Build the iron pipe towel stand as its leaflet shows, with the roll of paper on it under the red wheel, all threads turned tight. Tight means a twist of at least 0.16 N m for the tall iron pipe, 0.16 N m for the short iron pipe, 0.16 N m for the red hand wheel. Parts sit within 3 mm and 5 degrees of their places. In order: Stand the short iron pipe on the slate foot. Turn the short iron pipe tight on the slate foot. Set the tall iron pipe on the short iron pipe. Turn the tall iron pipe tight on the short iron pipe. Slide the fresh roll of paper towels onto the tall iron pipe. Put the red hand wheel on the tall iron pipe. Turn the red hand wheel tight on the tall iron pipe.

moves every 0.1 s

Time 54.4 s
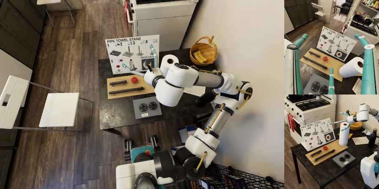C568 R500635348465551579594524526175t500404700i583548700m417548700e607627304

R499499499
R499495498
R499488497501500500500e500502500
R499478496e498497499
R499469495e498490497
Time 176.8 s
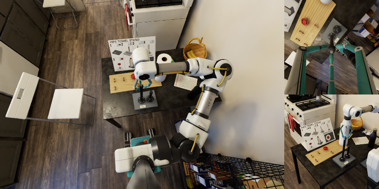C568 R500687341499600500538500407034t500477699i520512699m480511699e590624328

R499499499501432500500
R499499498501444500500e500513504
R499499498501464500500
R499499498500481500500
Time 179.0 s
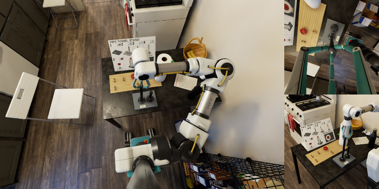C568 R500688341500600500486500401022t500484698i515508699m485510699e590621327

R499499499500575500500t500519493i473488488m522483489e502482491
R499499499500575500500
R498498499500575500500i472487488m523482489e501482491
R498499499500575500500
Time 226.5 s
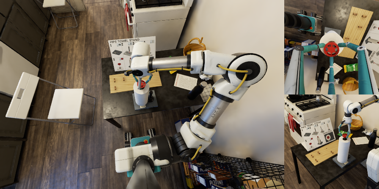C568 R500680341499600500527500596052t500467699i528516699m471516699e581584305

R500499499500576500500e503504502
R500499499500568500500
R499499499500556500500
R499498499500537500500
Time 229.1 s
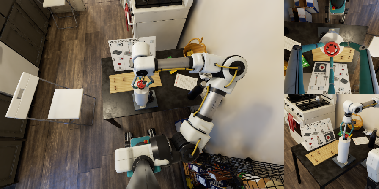C568 R500680341500600499402500521065t500461699i534520699m466519699e589607321

R499499498500424500500
R499499498500423500500e503522510
R499499499500424500500
R499499499500424500500e503521509
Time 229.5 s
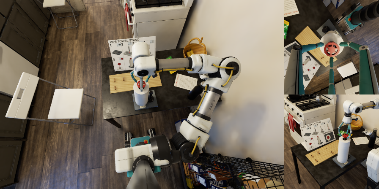C568 R500679341500600499421500439065t500461699i534519699m466519699e589614324

R498499499500424500500
R498499499500423500500e501521509
R499500498501423500500
R499500498500424501500e502521507
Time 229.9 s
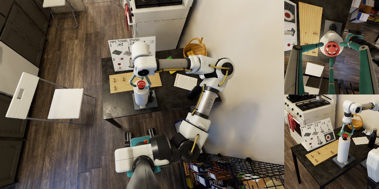C568 R499680341500600499495499400065t500461699i534519699m466519699e588621328

R499499498500424501500
R499499499500426500500
R499499499501433500500e499518506
R499499499501445500500
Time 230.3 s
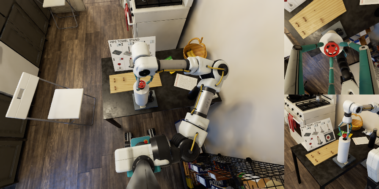C568 R499680341500600499570500429065t500461699i534520699m466519699e588628330

R499499499500464500500
R499499498500481500500
R499499499
hold
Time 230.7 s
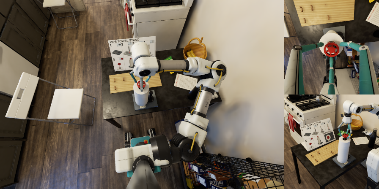C568 R500680341500600500589500455065t500461699i534520699m466519699e587630331

hold
hold
R499499499500501500500t500504500i496498500m504498500
hold
R499499498500502500500t500504500i496498500m504498500
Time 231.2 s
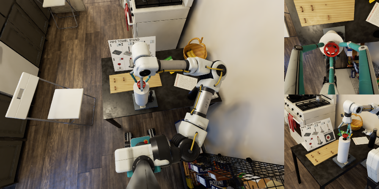C568 R500680341500600500589500454059t500464699i531518699m469518699e587630331

R499499498500503500500t500504500i496498500m504498500
R499499498500506500500t500504500i496498500m504498500
R499499499500511500500t500499500i496498500m501500500
R499499499500527500500t500502500i497498500m503498500e504492496
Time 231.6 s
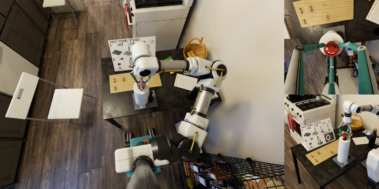C568 R500680341500600499586500449054t500466699i529516699m471517700e588629331

R499499499500544499500t500507499i492496498m508494498
R499499499500560499500t500512498i487494497m514490497
R499499498500568499500i486493497m515489496e506484492
R499499499500573500500i486493497m514490496
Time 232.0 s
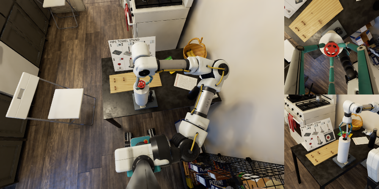C568 R500680341500600499545499411052t500468699i528516699m472517700e588626330

R499499499500574500500
R499499499500575500500e503482491
R498499499500575499500
R499499499500575499500e503480490
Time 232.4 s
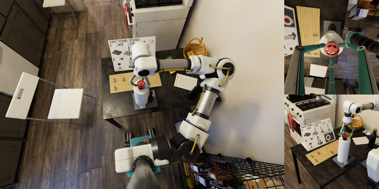C568 R500680341500600499463499407052t500468699i528516699m472517699e589619326

R499499499500575499500
R499499499500575500500e502480489
R499499499500575500500i485494496m512489496
R499499499500575500500e502480488
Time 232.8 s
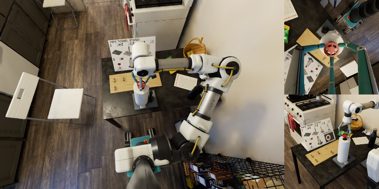C568 R499680341500600499406500466052t500468699i528516699m472517699e589612323

R499499499500575500500
R499499500500575499500e500478487
R499499500500576499500
R499499500500576499500
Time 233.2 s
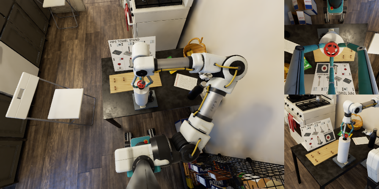C568 R499680341500600499412500548052t500468699i527516699m472516699e588605320

R499499499500575500500e498479486
R500499499500575500500
R500499499500575500500e496476483
R500499499500575499500
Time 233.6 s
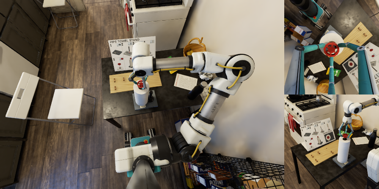C568 R500680341500600499478501597051t500468699i527516699m472516699e587598315

R500499499500575499500e492474482
R500499499500575499500
R500499499501574500500e489473479
R500499499501566500500i487494497
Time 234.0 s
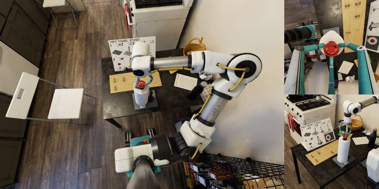C568 R500680341500600499558501581051t500467699i527516699m471516699e583589309

R500499498501554500500
R499499498500535500500
hold
hold
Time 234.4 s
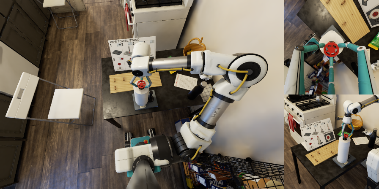C568 R500680341499600500590501545052t500468699i527516699m471516699e581584305

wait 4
Rt500511497i488493497m514491497
R499499498
hold
hold
Rt500505499i494497499m507495499
R499499498500499500500t500500501i499500500m500499500
R499499498500496500500t500499500i501500500m499500500
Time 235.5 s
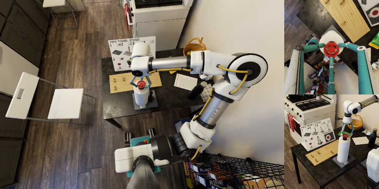C568 R500680341499600500590501544053t500467699i528516699m471516700e580584305

R499499498500492500500t500499500i501501500m499501500
R499499498500479500500t500498500i501501500m498501500e505508506
R499499499500463500500t500497500i502501500m498501500
R499499499500446500500t500496500i505502500m496502500
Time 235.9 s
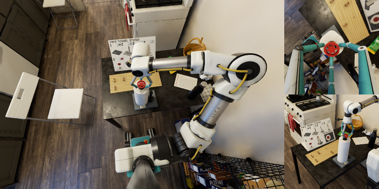C568 R500680341500600500580501560058t500465699i530518699m469517700e582585306

R499499499500434500500t500496500m497502500e514526519
R499499499500427500500
R499499499500425500500e512527518
R499499499500424500500
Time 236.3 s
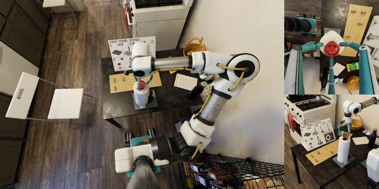C568 R499680341500600499515501599065t500461699i534520699m466519699e585594312

R499500499500424501500e511527516
R499499499500424501500
R499499499500424501500e508525514
R499499498501424500500
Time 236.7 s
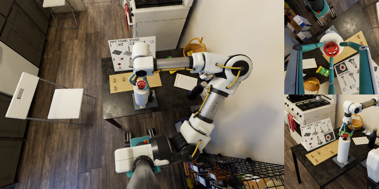C568 R499680341499600499435500576065t500461699i534520699m466519699e588602318

R499499499501424500500e505524513
R499499498500423500500
R499499499500423500500e503523512
R499499499500423500500
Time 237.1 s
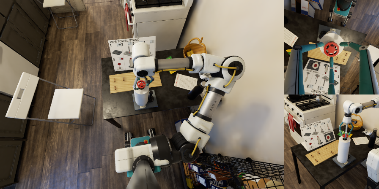C568 R499680341500600499400500499065t500461699i534520699m466519699e589610322

R499499499500424500500e503521510
R499499498501424500500
R499499498501424500500e502521509
R499500498500424500500
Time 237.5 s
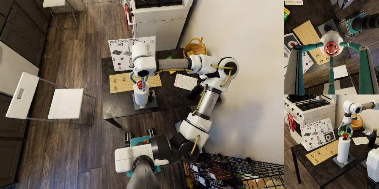C568 R499680341500600500435500424065t500461699i534520699m466519699e589617326

R499499499500424500500e500520508
R499499499500424500500
R499499499500423500500e500519507
R499499499500423500500
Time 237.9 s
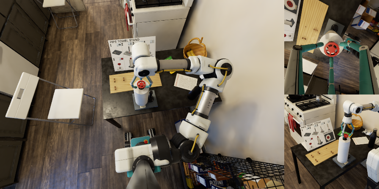C568 R499680341500600499516499401065t500461699i534520699m466519699e588623328

R499499499501425500500
R498499499500434501500e500519506
R499499498500445501500
R499499498500464500500
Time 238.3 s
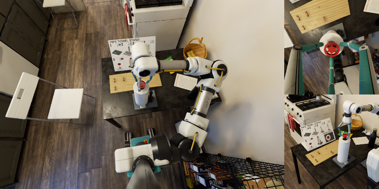C568 R499680341500600499580500440065t500461699i534520699m466519699e587629331

hold
hold
hold
hold
R499499499t500502500i498499500m503499500
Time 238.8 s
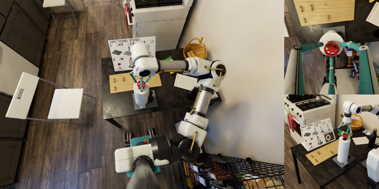C568 R499680341500600500589500455065t500461699i534520699m466519699e587630331

R499499499500501500500t500505500i496498500m504498500
R499499499500502500500m504498500
R499499499500503500500t500505500i496497500m504497500
R499499499500506500500t500505500i496497500m504497500
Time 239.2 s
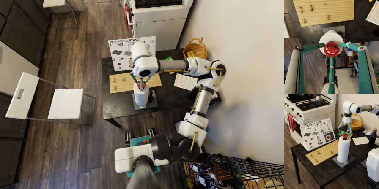C568 R499680341500600499588500453055t500467699i529517699m471517700e587630331

R499499499500511500500i496497500m504498500
R499499498500527500500t500501500i498499500m502499500e505494496
R499499498500544500500t500505499i492496498m508495498
R499499499500560500500t500510498i487493497m512491497e507484492
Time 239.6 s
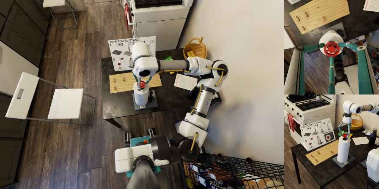C568 R499680340500600499568500427052t500468699i529516699m472517700e588628330

R499499499500568499500t500511497i485493496m514491496
R499499499500573499500
R499499498500574499500m513491496e504481491
R499499498500575500500
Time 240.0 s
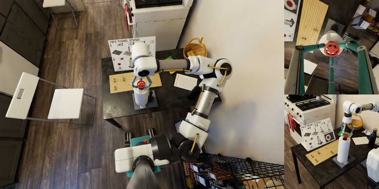C568 R499680341500600499494499400051t500468699i528516699m473516699e588623328

R499498498500575500500
R499499498500575500500e504482490
R499499499500575499500
R499499499500575499500
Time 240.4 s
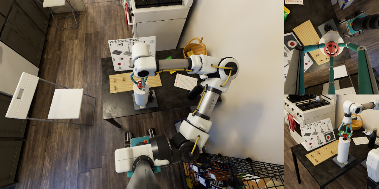C568 R499680341500600499421499438051t500468699i528516699m472516699e589616325

R499499499500575499500e501481490
R499498499500575500500
R499498498500575500500e501478487
R499499498500575500500
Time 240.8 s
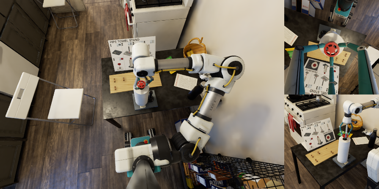C568 R499680341500600500402500518051t500468699i528516699m472516699e589609322

R499499498500575500500e499478487
R499499499500575499500
R499498499500575499500e497477486
R499499499500575500500
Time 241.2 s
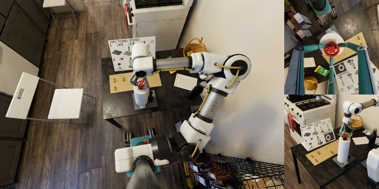C568 R499681341500600500448501585051t500468699i528516699m472516699e587602318

R499498499500575500500e496477484
R499499498500575500500
R499499499500575500500e492475482
R499499499500576500500
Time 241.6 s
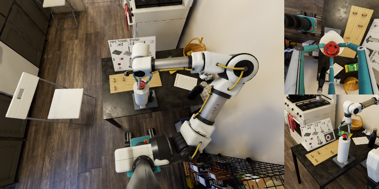C568 R499681341500600499530501596051t500468699i528516699m472516699e585594312

R499498499500574500500
R499498499500566500500e489477482
R499499499500554500500
R499499499500535500500
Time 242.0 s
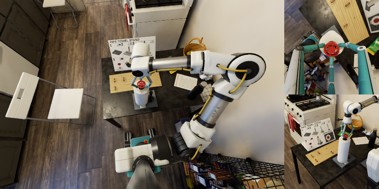C568 R499681341500600499585501552051t500468699i528516699m472516699e581586306

hold
hold
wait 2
Rt500508499i490494498m510493498
R499498499500499500500t500503499i497498499m503498499
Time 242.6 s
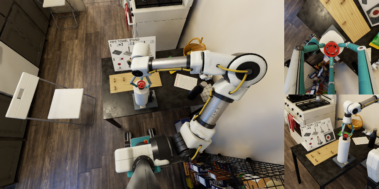C568 R500681341499600499590501544052t500468699i528516699m472516699e581584305

R499498498500497500500t500499500i501500500m499500500
R499499498500492500500t500499500i501501500m499501500
R499499498500479500500t500498500i501501500m499501500
R499499499501463500500t500498500i502501500m498501500e509515511
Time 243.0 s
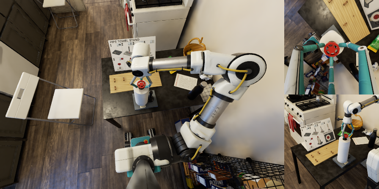C568 R500680341500600499583501555056t500466699i530518699m470517699e581585306

R499499499501446500500t500495500i504502500m496503500
R499499499500434500500i504502500e513525518
R499499499500427500500
R499499499500425500500e512528519
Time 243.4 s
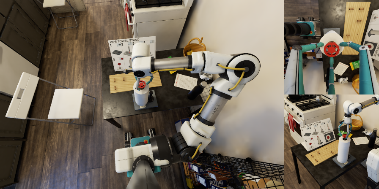C568 R500680341500600500525500597065t500461699i534520699m467519699e585592311

R499499499500424500500
R499499499500424500500e510526516
R499499498500424500500
R499499499500424500500e507523513
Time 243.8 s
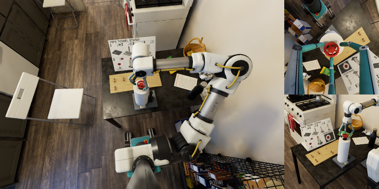C568 R499680341500600500443500582065t500461699i534520699m467519699e587601317

R499499498500423500500
R499499499500423500500
R499499498500423500500e505524512
R499499499500424500500
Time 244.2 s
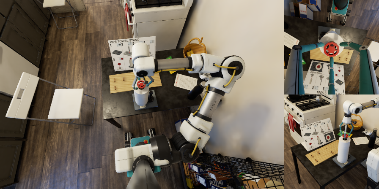C568 R499680341500600499401500510065t500461699i534520699m467519699e589609321

R499499499500424500500e504520509
R499499499500424500500
R499499499500424501500
R499499498500424500500e503522509
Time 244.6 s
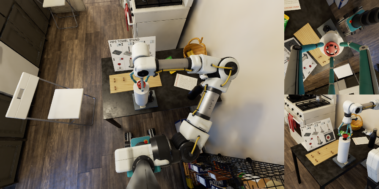C568 R499680341500600499427499431065t500461699i534520699m467519699e589615325

R499499498500424500500
R499499499501423500500e501518507
R499500499500423500500
R499500499500424500500
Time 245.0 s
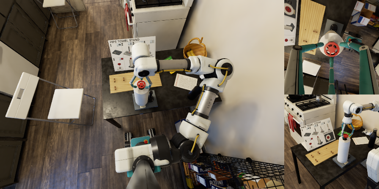C568 R500680341500600499505499400065t500461699i534520699m467519699e589622328

R499499499500424500500e499521508
R499499499500425501500
R499499498500433501500
R499499498500445500500e501515504
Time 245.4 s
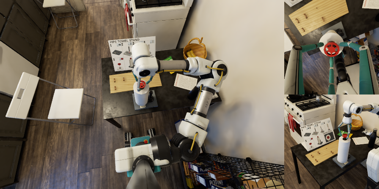C568 R499681341500600499576500435065t500461699i534520699m467519699e588629331

R499499499501465500500
R499499499501482500500
hold
R499499498500498500500
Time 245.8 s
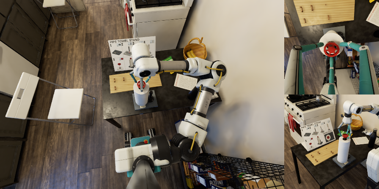C568 R500680341500600500589500454065t500461699i534520699m467519699e587630331

hold
hold
hold
R499499499500501500500t500504500i496497500m504498500
hold
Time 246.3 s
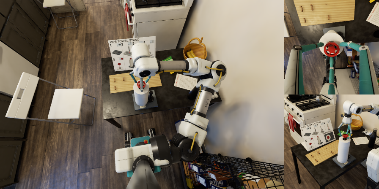C568 R499680341500600500589500455063t500462699i533519699m467519699e587630331

R499499499500502500500t500504500m504498500
R499499499500503500500t500504500i496498500m504498500
R499499498500506500500i496498500m504497500
R499499499500511500500t500504500m499500500
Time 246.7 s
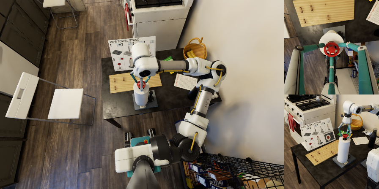C568 R499681341500600499588500452054t500467699i529517699m471517699e587630331

R499499499500526500500t500502500i496498499m504497499
R499499499500544500500t500507499i490495498m510494498e505488494
R499499498500560499500t500510497i485492496m515491496
R499498498500569499500t500510498
